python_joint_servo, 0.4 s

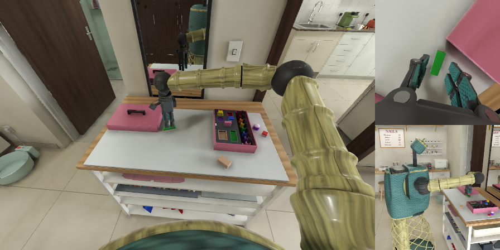R joints 101 24 75 95 99 80 -32, 755 21 79, -1 -1 -100, 98 18 -1, 48. Torso joints 583. Base. Head -7 43. Camera 133 -10 617, 73 -9 -68, -12 -99 0
arm.servo_j([1.765, 0.425, 1.313, 1.663, 1.735, 1.392, -0.554])
arm.gripper.move(0.048)
torso.move(0.583)
base.move(0.000, 0.000, 0.000)
head.move(-0.119, 0.745)

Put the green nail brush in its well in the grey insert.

arm.servo_j([1.759, 0.426, 1.310, 1.665, 1.729, 1.382, -0.554])
head.move(-0.118, 0.745)
